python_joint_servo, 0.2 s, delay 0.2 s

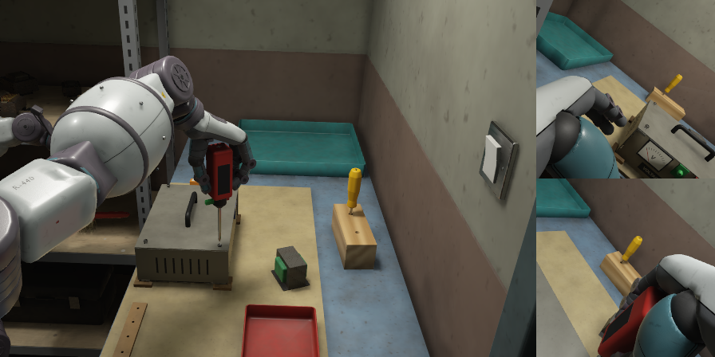R joints 14 73 -8 133 47 -72 50, 523 -368 1061, 2 2 -100, 100 -5 2, 36, tips 22 28 153, 34 84 154, 9 84 154. L joints -11 32 -14 130 54 -31 43, 417 44 936, 7 -92 -39, -100 -7 0, 105, tips 21 5 153, 30 -121 155, 6 -121 154. Torso joints 554. Base. Camera 76 -1203 1549, 50 74 -45, 84 -54 3
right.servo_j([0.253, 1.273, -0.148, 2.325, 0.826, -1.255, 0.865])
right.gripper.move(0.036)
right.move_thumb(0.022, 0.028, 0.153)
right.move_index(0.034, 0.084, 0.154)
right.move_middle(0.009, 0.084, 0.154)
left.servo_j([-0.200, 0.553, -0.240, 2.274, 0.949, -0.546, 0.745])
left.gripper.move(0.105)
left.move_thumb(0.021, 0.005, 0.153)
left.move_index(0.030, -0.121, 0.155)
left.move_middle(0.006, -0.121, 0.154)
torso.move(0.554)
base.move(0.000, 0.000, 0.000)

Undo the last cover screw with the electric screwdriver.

right.servo_j([0.237, 1.279, -0.140, 2.326, 0.824, -1.246, 0.867])
right.gripper.move(0.020)
right.move_thumb(0.025, 0.064, 0.142)
right.move_index(0.032, 0.067, 0.149)
right.move_middle(0.008, 0.068, 0.148)
left.servo_j([-0.202, 0.553, -0.240, 2.274, 0.950, -0.545, 0.745])
